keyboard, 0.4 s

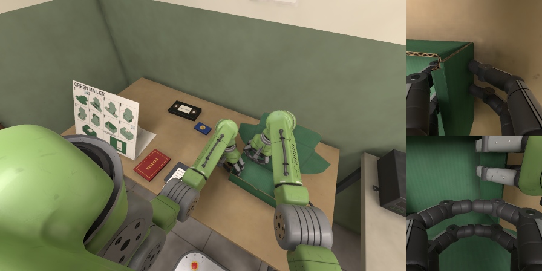R 224 667 435, -12 99 13, -81 -17 56, 0, tips 18 -8 130, 18 5 130, -18 6 131, -18 -6 131. L 136 752 418, 20 97 -14, -78 24 58, 15, tips 18 -1 144, 18 -32 151, -18 -31 151, -18 0 141. Base. Camera 781, 0 77 64, 100 0 0

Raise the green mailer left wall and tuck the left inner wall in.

R> a37 f7 w33 i3 j3 middle 0 1 0 ring 0 -1 0 L> x14
